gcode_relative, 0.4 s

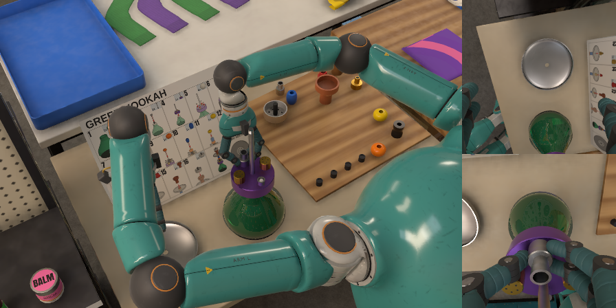R 452 143 206, -17 3 -99, -17 -99 0, 16, tips 0 -17 144, 12 16 145, -12 15 146. L 452 404 274, 1 0 -100, 93 -36 1, 126, tips 0 75 145, 12 -74 147, -12 -74 147. Base. Camera -228 661 1231, 53 -37 -76, -63 -78 -5

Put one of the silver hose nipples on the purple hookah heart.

T1 G91 G1 X4.9 Y-1.1 Z14.9 A0.0 B0.0 C0.0 S0.6
